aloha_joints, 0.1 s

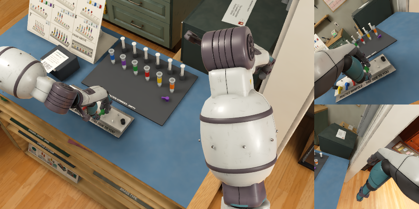R joints 114 31 -46 91 57 -110 42, 792 -155 492, 0 0 -100, 100 0 0, 119, tips 21 -14 152, 30 130 154, 6 130 155. L joints 125 69 -116 136 41 -74 94, 587 276 79, 4 0 -100, -96 -26 -4, 21, tips 21 -36 153, 33 -77 155, 9 -79 154. Torso joints 470. Base. Camera 285 -440 1189, 36 44 -82, 76 -65 -2
[2.187, 1.202, -2.032, 2.376, 0.711, -1.297, 1.636, 0.18, 0.021, -0.036, 0.153, 0.033, -0.077, 0.155, 0.009, -0.079, 0.154, 1.987, 0.538, -0.804, 1.589, 0.990, -1.916, 0.728, 1.00, 0.021, -0.014, 0.152, 0.030, 0.130, 0.154, 0.006, 0.130, 0.155, 0.470, 0.000, 0.000, 0.000]

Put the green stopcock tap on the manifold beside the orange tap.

[2.173, 1.190, -2.037, 2.374, 0.699, -1.320, 1.670, 0.05, 0.022, -0.046, 0.151, 0.033, -0.072, 0.153, 0.009, -0.075, 0.153, 1.988, 0.538, -0.804, 1.589, 0.990, -1.916, 0.728, 1.00, 0.021, -0.014, 0.152, 0.030, 0.130, 0.154, 0.006, 0.130, 0.155, 0.470, 0.000, 0.000, 0.000]
